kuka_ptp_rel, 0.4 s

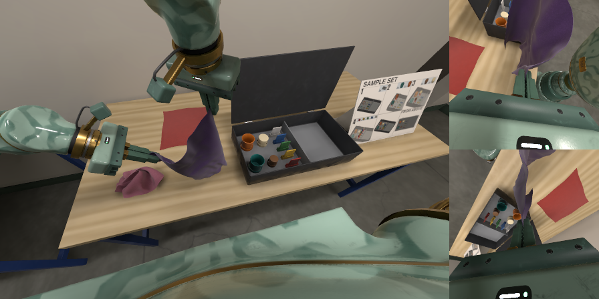R joints 149 11 -123 112 -78 76 -86, 393 -55 379, 22 -11 -97, 58 81 3, 2. L joints 130 51 -143 126 -41 28 -76, 372 116 266, -1 -73 -69, -100 1 0, 2. Torso joints 379. Base. Head -14 55. Camera 122 -17 604, 56 -14 -82, -24 -97 0

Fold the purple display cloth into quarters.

R: PTP_REL {A1 -1.14, A2 1.99, A3 -1.96, A4 0.99, A5 1.92, A6 -0.96, A7 11.30}
R: GRIP(0.0)
L: PTP_REL {A1 5.65, A2 -2.78, A3 -1.04, A4 0.24, A5 -7.31, A6 4.16, A7 9.25}
L: GRIP(0.0)
SET_torso({t1 1.6})
